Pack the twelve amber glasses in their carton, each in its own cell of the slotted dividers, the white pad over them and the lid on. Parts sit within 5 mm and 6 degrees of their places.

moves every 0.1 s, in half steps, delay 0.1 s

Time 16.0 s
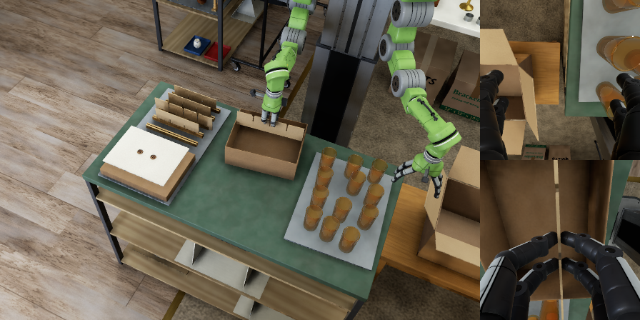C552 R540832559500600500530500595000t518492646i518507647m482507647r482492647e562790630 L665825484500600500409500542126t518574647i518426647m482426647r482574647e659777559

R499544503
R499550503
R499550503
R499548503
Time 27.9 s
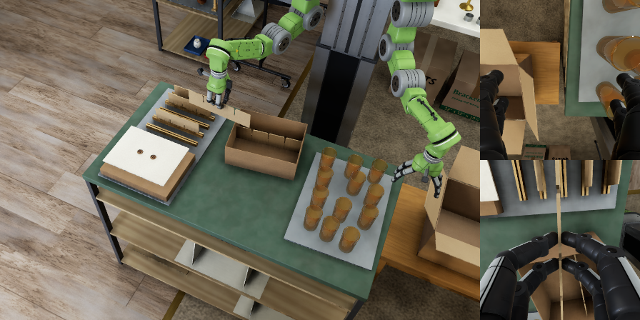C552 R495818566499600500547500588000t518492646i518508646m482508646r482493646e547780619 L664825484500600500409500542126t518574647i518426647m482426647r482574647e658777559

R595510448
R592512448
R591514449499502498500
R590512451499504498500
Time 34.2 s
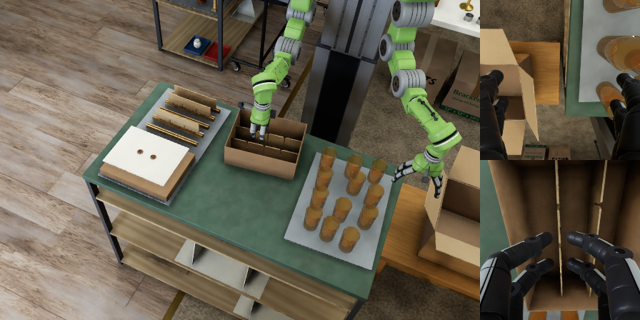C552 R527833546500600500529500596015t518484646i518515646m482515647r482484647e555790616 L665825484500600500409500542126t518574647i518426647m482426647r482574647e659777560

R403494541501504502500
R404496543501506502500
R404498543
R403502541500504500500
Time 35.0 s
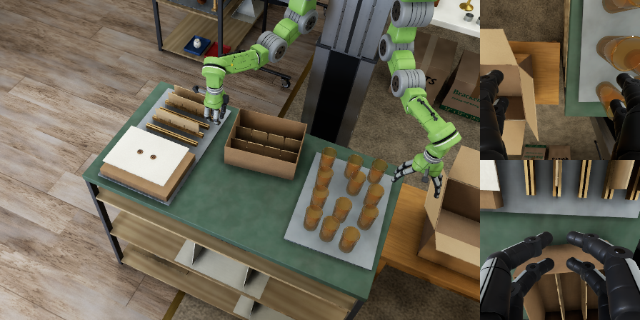C552 R484832564501600500536500593015t518484646i518515646m482515647r482484647e539786616 L664825484500600500409500542126t518574647i518426647m482426647r482574647e659777560

R406516539501506502500
R406518539
R407520541499504503500
R410518539499504503500
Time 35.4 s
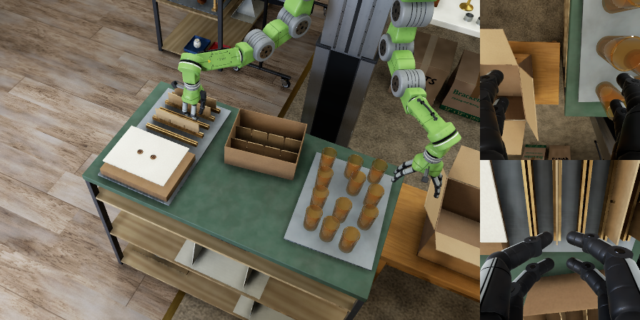C552 R463836572502600501539499592015t518485646i518515646m482515647r482484647e526783615 L664825484500600500409500542126t518574647i518426647m482426647r482574647e659777560

R425514531499504503500
R448510523
R475504512498502504500
hold
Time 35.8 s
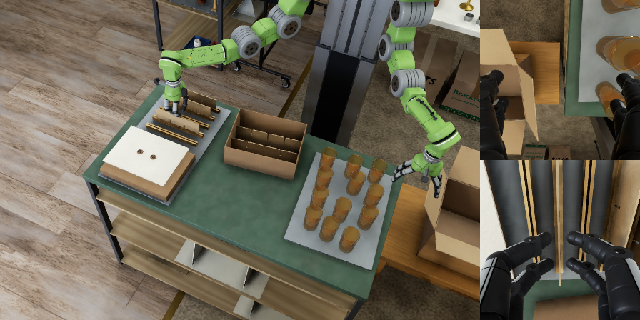C552 R447840579502600501542499591015t518485646i518515646m482515647r482484647e514780614 L664825484500600500409500542126t518574647i518426647m482426647r482574647e659777560

R503498501
R503498501501500502500
hold
hold
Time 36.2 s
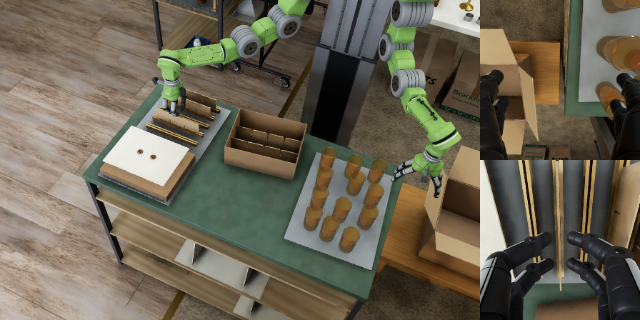C552 R446840580500600500542500591015t518485646i518515646m482515647r482484647e514780615 L664825484500600500409500542126t518574647i518426647m482426647r482574647e659777560

hold
hold
R503498501
R504498499
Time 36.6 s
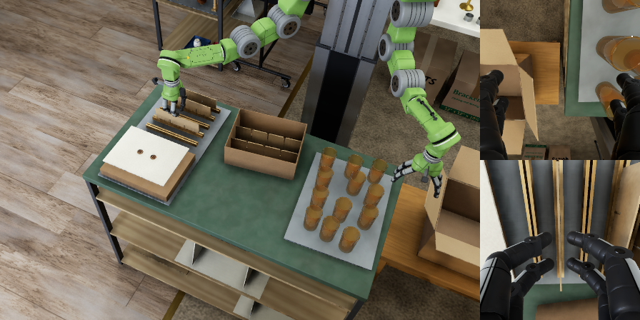C552 R445840580500600501542499591015t518485646i518515646m482515647r482484647e514780615 L664825484500600500409500542126t518574647i518426647m482426647r482574647e659777560

hold
hold
hold
R503514501
R503528501
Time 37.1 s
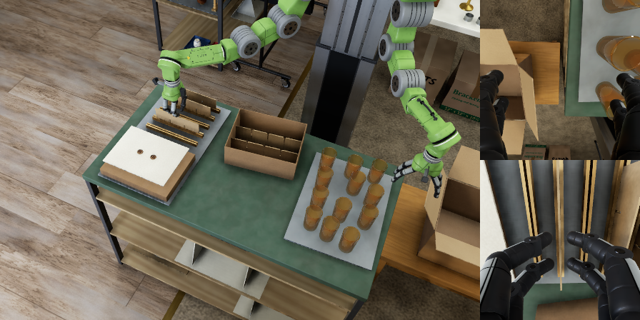C552 R446840579500600500542500591015t518485646i518515646m482515647r482484647e515781615 L664825484500600500409500542126t518574647i518426647m482426647r482574647e659777560

R503532501
R503528501498500501500
R504528502
R502524503
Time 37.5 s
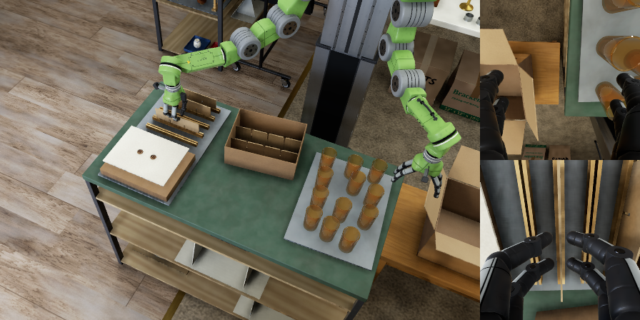C552 R446847579500600500542500591015t518485646i518515646m482515647r482484647e515783615 L664825484500600500409500542126t518574647i518426647m482426647r482574647e659777560

R501514502
hold
hold
hold
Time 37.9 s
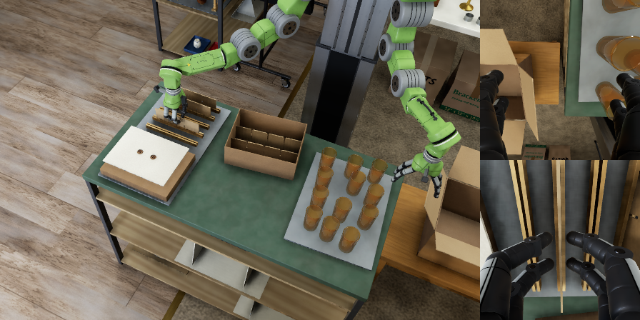C552 R446850579500600500542500591015t518485646i518515646m482515647r482484647e515783615 L664825484500600500409500542126t518574647i518426647m482426647r482574647e659777560

Rt500505500i500495500m500495500r500505500
hold
Rt500505500m500495500r500505500
Rt500505500i500495500m500494500r500505500
Rt500505500i500495500m500494500r500505500
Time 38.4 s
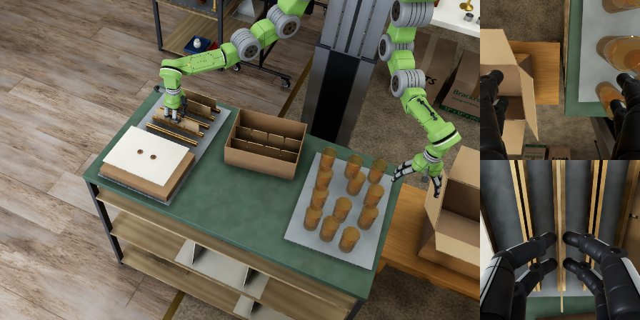C552 R446850579500600500542500591004t518491646i518510646m482510647r482490647e515783615 L664825484500600500409500542126t518574647i518426647m482426647r482574647e659777560

Rt500505500i500495500m500494500r500505500
Rt500501500i500499500m500498499r500503500
Rt500504498i500494497m500493496r500506497
Rt500505497i500493496m500491495r500507496
Rm500492496
hold
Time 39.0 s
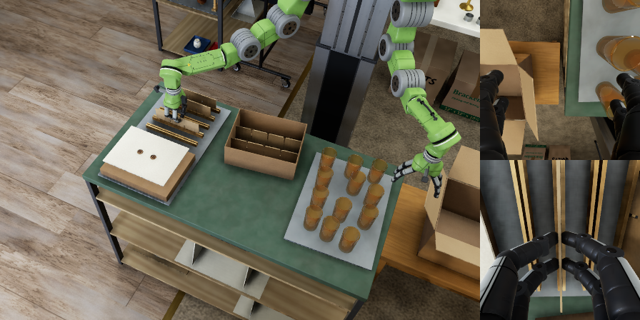C552 R446850579500600500542500591000t518493647i518508646m482508647r482492647e515783615 L664825484500600500409500542126t518574647i518426647m482426647r482574647e659777560

R504488502t500504498i500494498m500493497
R504470502
R501446502
R501422502
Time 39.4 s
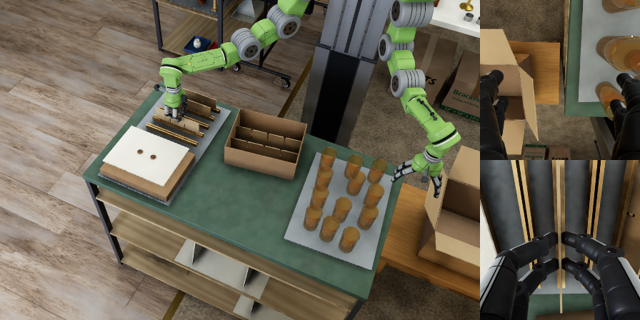C552 R446848579500600500542500591000t518493646i518508646m482507647r482492646e515783615 L664825484500600500409500542126t518574647i518426647m482426647r482574647e659777560

R503406501500504500500
R507398500502508499500
R527406494502516499500
R558430483501526497500
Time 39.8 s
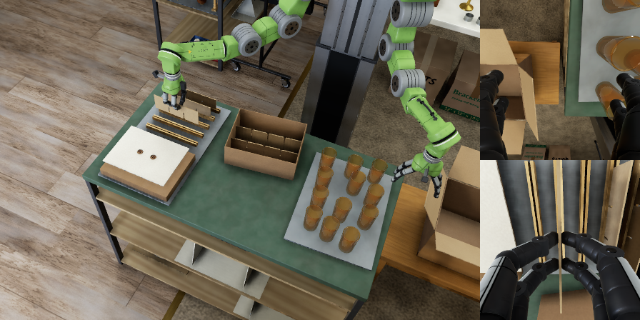C552 R447826579499600500546501589000t518493646i518508646m482507647r482492646e516775615 L664825484500600500409500542126t518574647i518426647m482426647r482574647e659777560

R584456478501532497500
R598478473502534499500
R603494470502534499500e564512503 Le501502497
R604500469501534497500
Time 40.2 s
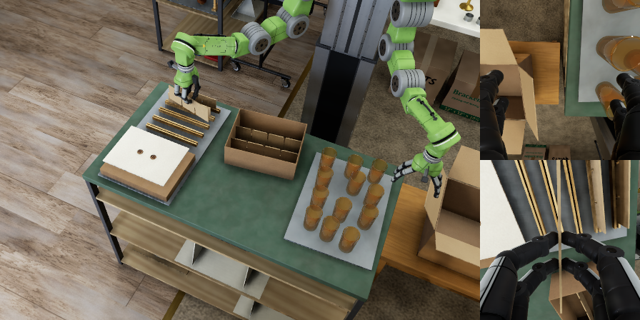C552 R463818574499600500563501577000t518493646i518508646m482507647r482492646e526777615 L664825484500600500409500542126t518574647i518426647m482426647r482574647e659777560

R605502470501536497500
R604504471501536497500
R603506470501534497500
R603508470501534497500
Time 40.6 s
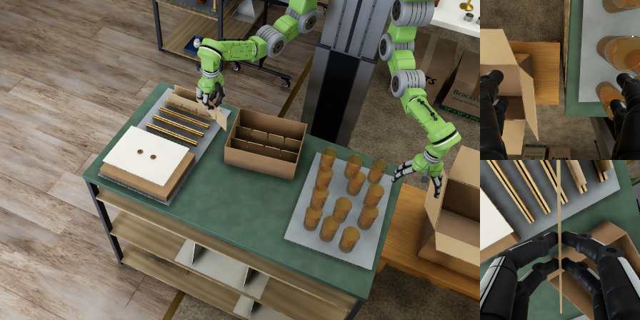C552 R488818567499600500583501555000t518493646i518508646m482507647r482492646e543782617 L664825484500600500409500542126t518574647i518426647m482426647r482574647e659778559

R604508471501534497500
R604510471501534497500
R601514471499534498500
R601516471499536498500
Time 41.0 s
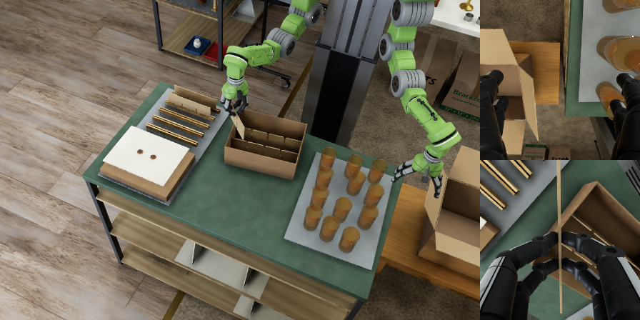C552 R507820561499600500593501536000t518493646i518508646m482507647r482492646e550785619 L664825484500600500409500542126t518574647i518426647m482426647r482574647e659778559

R599514472501534497500
R594514475501532497500
R580510480499526498500
R561508483499520498500
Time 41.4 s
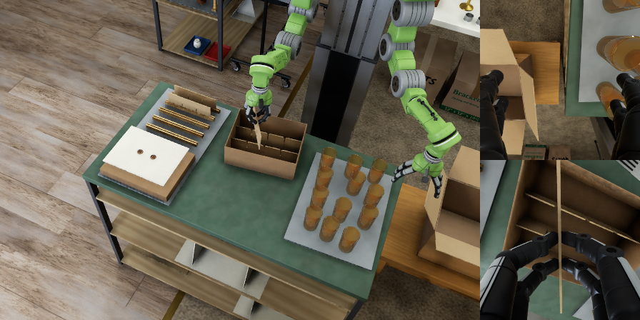C552 R529823554499600500599501511000t518493646i518508646m482507647r482492646e557788620 L665825484500600500409500542126t518574647i518426647m482426647r482574647e659778559

R537506490501512497500
R513502498501506497500
R502498503499502498500
hold
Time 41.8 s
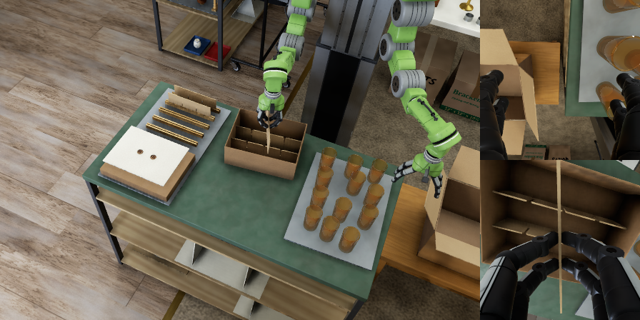C552 R538824551499600501600501500000t518493646i518508646m482507647r482492646e559789620 L665825484500600500409500542126t518574647i518426647m482426647r482574647e659778559

R499500503
hold
hold
hold
hold
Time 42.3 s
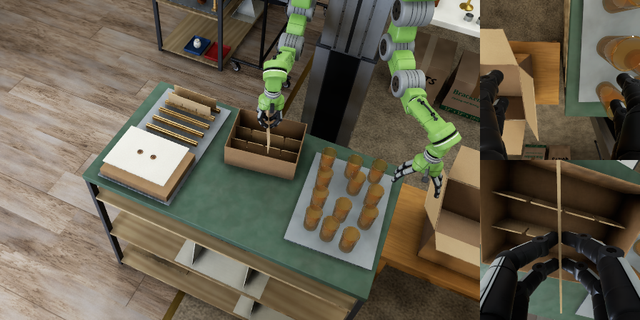C552 R538824551500600500600500500000t518493646i518508646m482507647r482492646e559789620 L665825484500600500409500542126t518574647i518426647m482426647r482574647e659778559

R498498504
hold
hold
R499500503
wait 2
R499502503500498500500
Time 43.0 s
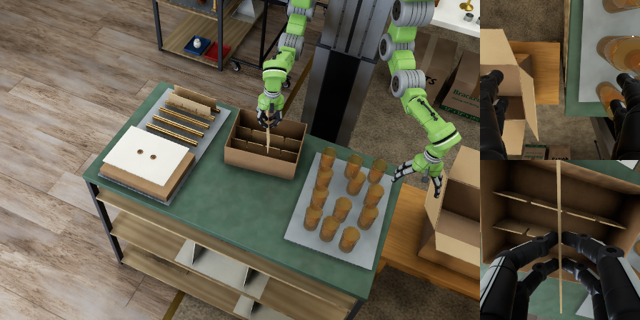C552 R538824552500600500600500500000t518493646i518508646m482507647r482492646e559789620 L665825484500600500409500542126t518574647i518426647m482426647r482574647e659778559

R499506503500496500500
R501512502e500504500
R501518502500502500500e502506503
R503520501500516500500e502506503
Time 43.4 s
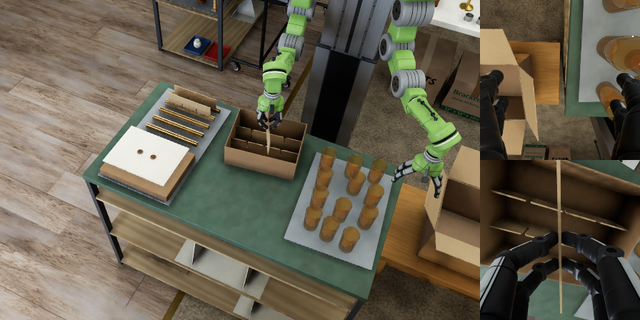C552 R538827551500600501600500501000t518493646i518508646m482507647r482492646e559790621 L665825484500600500409500542126t518574647i518426647m482426647r482574647e659778559

R503520501500530500500i500493497m500494498r500506498e502506503
R502518503497536499500e502504506
R502516503497536499500e502502506
R501508502500522500500
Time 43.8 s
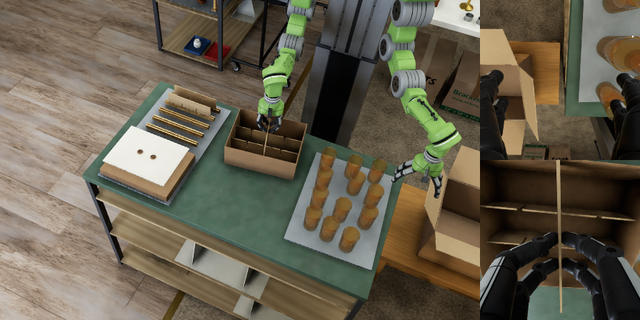C552 R538831551500600500598500480000t518493646i518508646m482508647r482492647e560791622 L665825484500600500409500542126t518574647i518426647m482426647r482574647e659778559

hold
R499500503
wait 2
R501500504498502501500
R502504503
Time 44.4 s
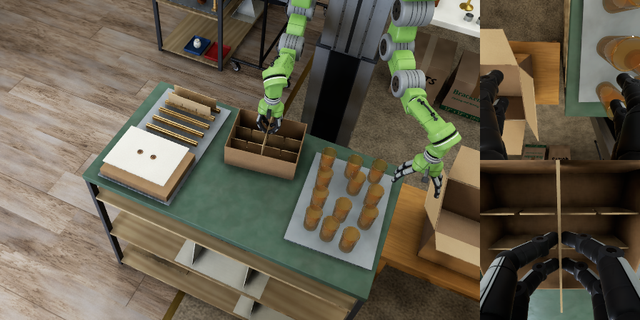C552 R538832551500600500596500473000t518493646i518508646m482508647r482492647e560791622 L665825484500600500409500542126t518574647i518426647m482426647r482574647e659778559

R502508503500502500500
R499508503
R498510501
R499510503
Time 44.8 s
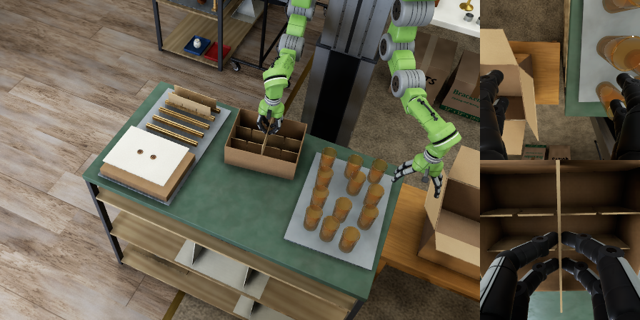C552 R539833551500600500596500472000t518493646i518508646m482508647r482492647e560793622 L665825484500600500409500542126t518574647i518426647m482426647r482574647e659778559

R499510503
R499512503
R499516503
R499520503
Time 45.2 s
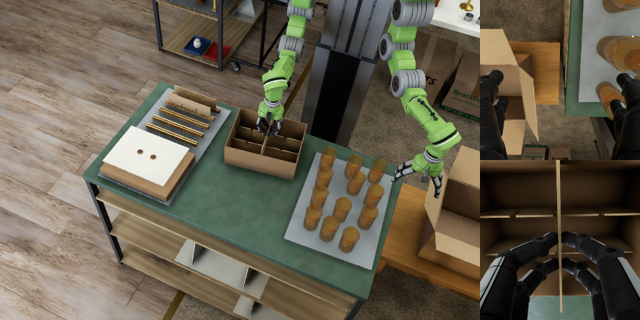C552 R539836551500600500596500472000t518493646i518508646m482508647r482492647e560794623 L665825484500600500409500542126t518574647i518426647m482426647r482574647e659778559

R497526502
R493530504
R495532503
R498532504
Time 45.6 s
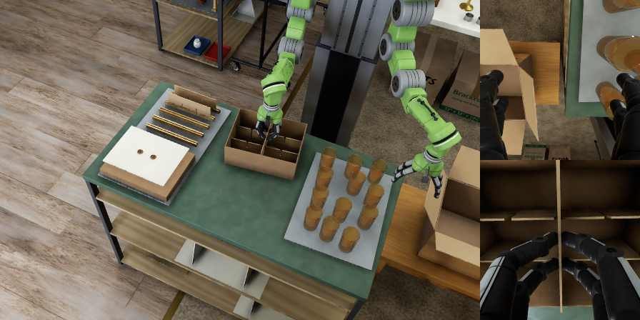C552 R538842551500600500596500472000t518493646i518508646m482508647r482492647e560797623 L665825484500600500409500542126t518574647i518426647m482426647r482574647e659778559

R499532503
R499528503
R499520503
R499514503
